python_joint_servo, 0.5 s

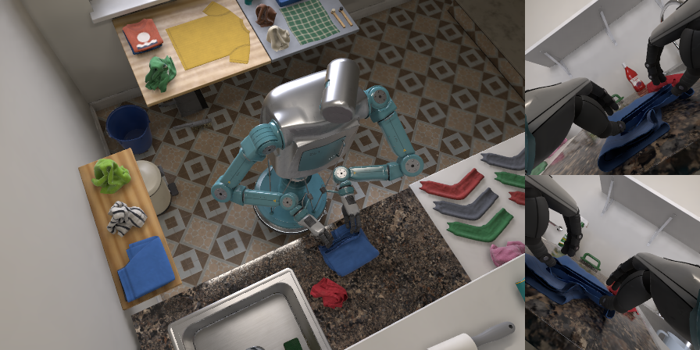R joints 10 42 -39 134 -25 -44 67, 464 -130 964, 64 29 -71, 72 11 69, 24, tips 15 27 124, 21 66 125, 4 66 125. L joints 73 16 -110 122 -22 -103 109, 454 -13 968, 68 -18 -71, -72 -1 -69, 25, tips 15 -27 124, 21 -67 125, 4 -66 126. Torso joints 319. Base. Camera 709 -567 2539, -36 18 -92, 39 92 3
right.servo_j([0.182, 0.736, -0.677, 2.335, -0.439, -0.774, 1.168])
right.gripper.move(0.024)
right.move_thumb(0.015, 0.027, 0.124)
right.move_index(0.021, 0.066, 0.125)
right.move_middle(0.004, 0.066, 0.125)
left.servo_j([1.278, 0.276, -1.918, 2.126, -0.389, -1.797, 1.905])
left.gripper.move(0.025)
left.move_thumb(0.015, -0.027, 0.124)
left.move_index(0.021, -0.067, 0.125)
left.move_middle(0.004, -0.066, 0.126)
torso.move(0.319)
base.move(0.000, 0.000, 0.000)

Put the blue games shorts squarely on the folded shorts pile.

right.servo_j([0.598, 0.757, -0.716, 2.421, 0.212, -1.243, 0.961])
right.gripper.move(0.067)
right.move_thumb(0.015, 0.006, 0.124)
right.move_index(0.021, 0.088, 0.125)
right.move_middle(0.004, 0.087, 0.125)
left.servo_j([1.393, 0.361, -1.623, 2.226, 0.135, -1.712, 1.737])
left.gripper.move(0.068)
left.move_thumb(0.015, -0.006, 0.124)
left.move_index(0.021, -0.088, 0.125)
left.move_middle(0.004, -0.088, 0.125)
